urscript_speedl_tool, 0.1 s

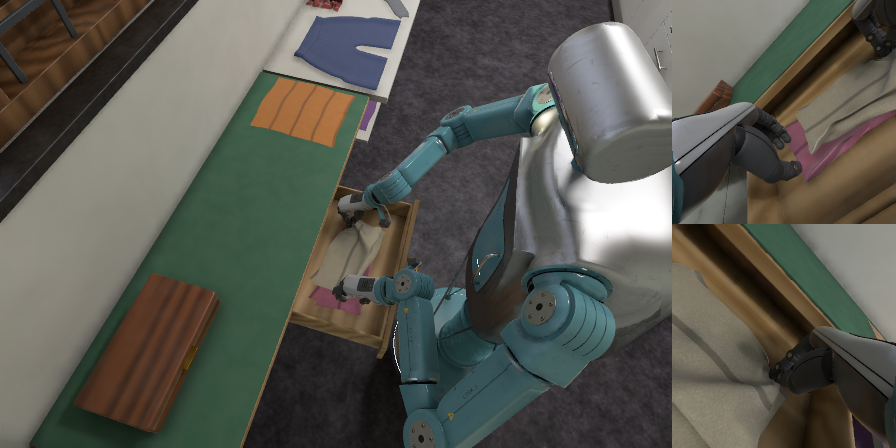R 82 1006 638, 2 100 0, -96 2 28, 0, tips 14 46 122, 24 43 123, 4 47 124. L 85 957 378, -7 100 2, 96 7 -28, 32, tips 15 -23 124, 21 -70 125, 4 -70 125. Base. Camera 1696, 3 85 53, 100 -4 0

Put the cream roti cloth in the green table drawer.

speedl(in_tool([0.002, -0.014, -0.032, 0.00, 0.00, 0.00]), a=5) # right
rq_move(255) # right
set_thumb([0.000, 0.000, 0.000]) # right
set_index([0.000, 0.000, 0.000]) # right
set_middle([0.000, 0.000, 0.000]) # right
speedl(in_tool([0.000, 0.000, 0.000, 0.00, 0.00, 0.00]), a=5) # left
rq_move(171) # left
set_thumb([0.000, 0.000, 0.000]) # left
set_index([0.000, 0.000, 0.000]) # left
set_middle([0.000, 0.000, 0.000]) # left
set_base([0.000, 0.000, 0.00])
